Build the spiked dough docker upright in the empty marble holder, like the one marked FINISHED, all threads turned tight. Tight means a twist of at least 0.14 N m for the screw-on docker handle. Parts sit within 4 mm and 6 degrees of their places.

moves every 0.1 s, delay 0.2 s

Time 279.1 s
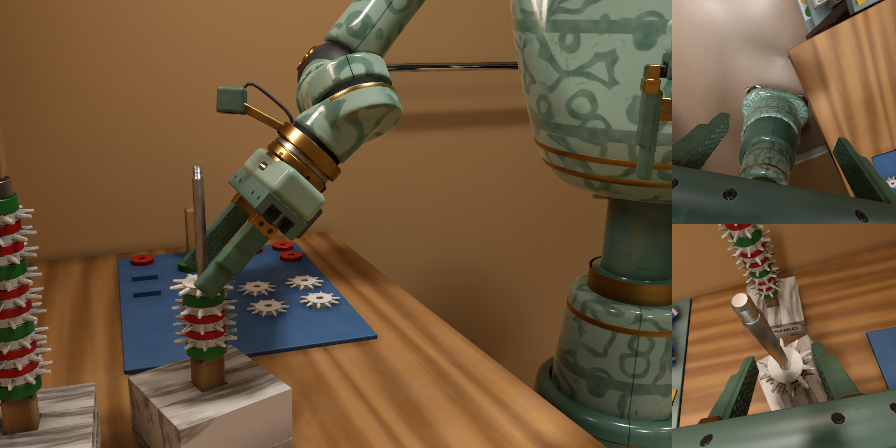C516 R466554396433571476467500594057e499516482 L582530389501600500405501530110e646453370

R519492512e496497509
R520489519500500500492
R512488530
R503489541
R498491550e485478545
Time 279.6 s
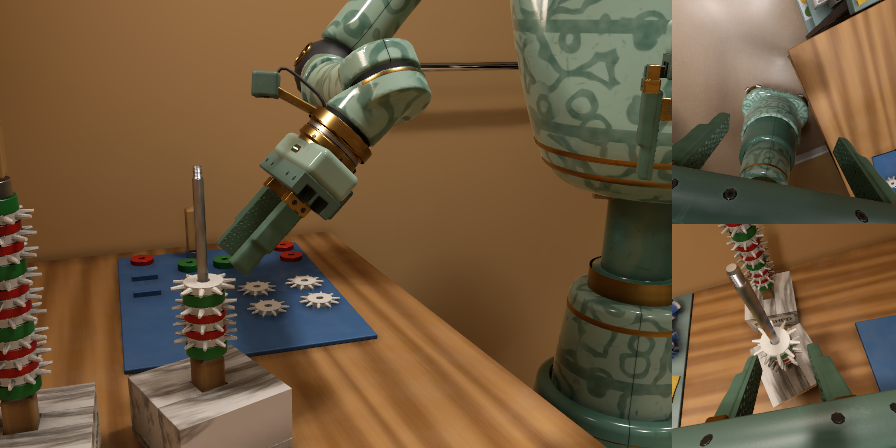C516 R475550405433571476466500594049e497514489 L582530389501600500405501530110e646453370

R495493554
R495493556
R496493556
R496493556e496458547
R495493556e503456547
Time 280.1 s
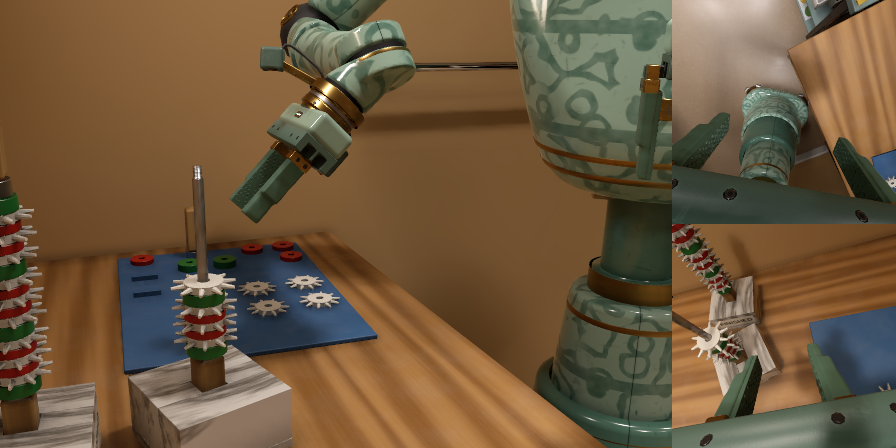C516 R473546434434571475466501594049e491498517 L582530389501600500405501530110e646453370

R495494555501502501500e516464549
R496494555501503501500e539478554
R495496556500506501500e562492555
R493500559500509501500e571497546
R493504559501513501500e575505533
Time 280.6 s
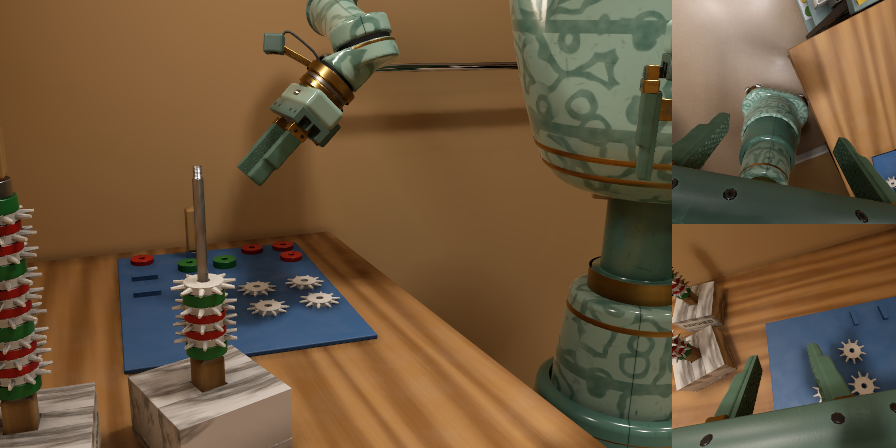C516 R472544463433571478469501595049e507482544 L582530389501600500405501530110e646453370

R493506558501515501500e576512519
R494508557500516501500e571512509
R495508557500517501500e560508503
R495507556501516501500e548505499
R494508556501516500500e540505497
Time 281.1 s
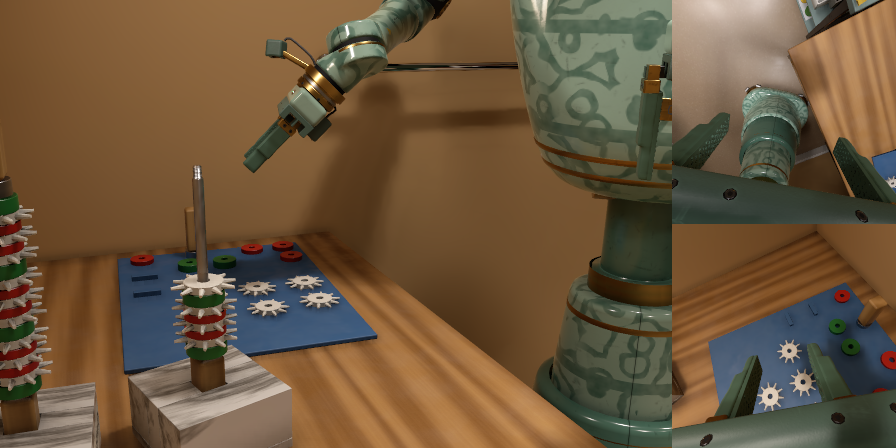C516 R468547491430571495493500600049e538485554 L582530389501600500405501530110e646453370

R493511554500517500500e535514490
R492515551500517501500e527519486
R492522545501517500500e513521486
R492529538501518500500e501524485
R493536530500518500500
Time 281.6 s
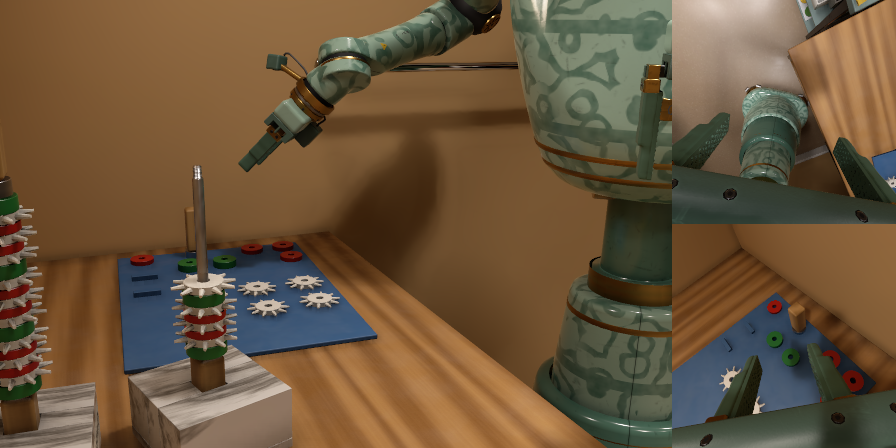C516 R464555523432571519527500596049e560493549 L582530389501600500405501530110e646453370

R495541524500518500500
R497542521501518501500
R498539519501517501500
R498530514500513500500
R498519508500508500500
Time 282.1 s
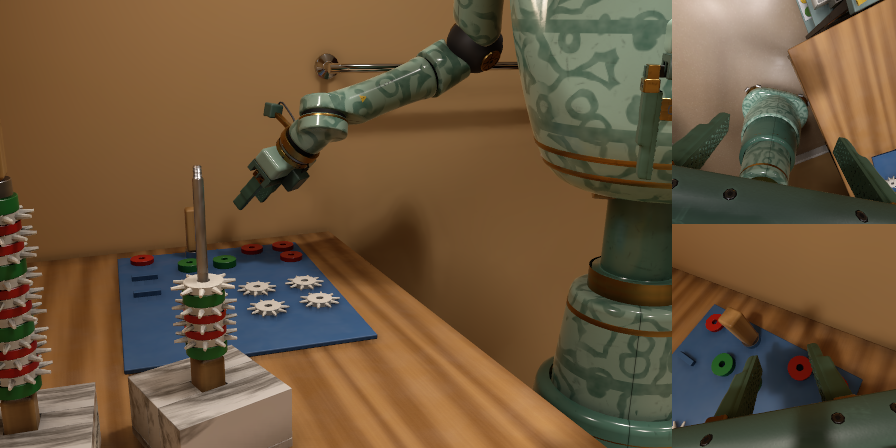C516 R462576538442571541558500582049e557509537 L582530389501600500405501530110e646453370

R499509504500504500500
hold
hold
hold
hold
hold
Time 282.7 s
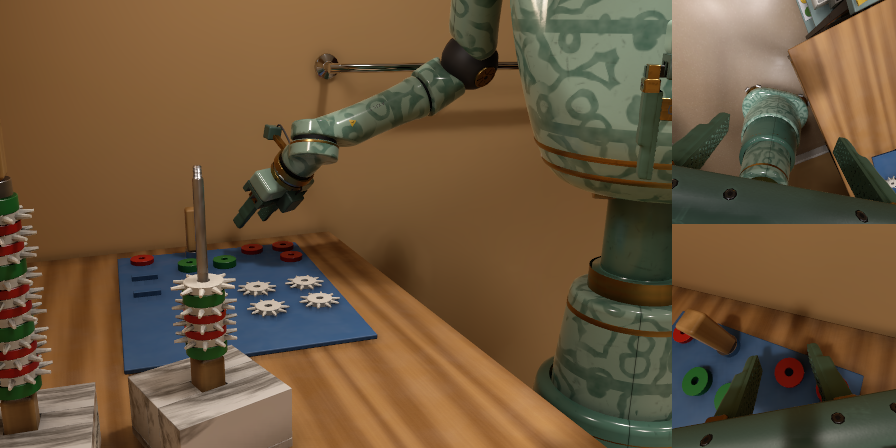C516 R462582540446571545564500577049e555512534 L582530389501600500405501530110e646453370

R499504500
R499510500
R499516499
R499520499
R500518499
R500515500500501501500
